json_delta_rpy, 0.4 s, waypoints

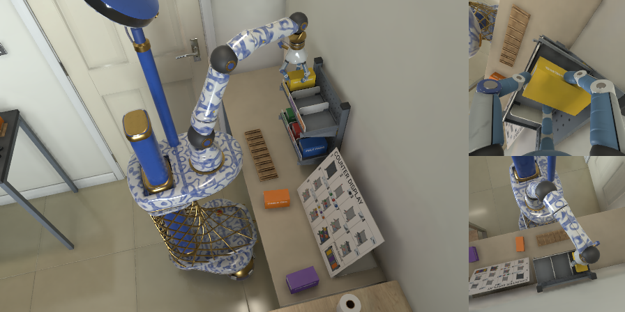R 519 118 1206, 2 -1 -100, 99 -10 2, 60, tips 0 -37 146, 33 20 146, -33 20 146. Base. Camera -13 -980 2217, 12 60 -79, 95 -29 -8

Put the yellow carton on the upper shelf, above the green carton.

{"arm": {"position": {"x": 0.6, "y": -0.4, "z": -24.7}, "rotation": {"roll": 0.1, "pitch": -0.1, "yaw": 0.0}, "grip": 0.32, "thumb": {"thumb_x": 0.0, "thumb_y": 4.0, "thumb_z": -1.0}, "index": {"index_x": -12.0, "index_y": -3.0, "index_z": -3.0}, "middle": {"middle_x": 13.0, "middle_y": -4.0, "middle_z": -3.0}}, "base": {"forward": 0.4, "left": 0.6, "turn_left": 0.0}}
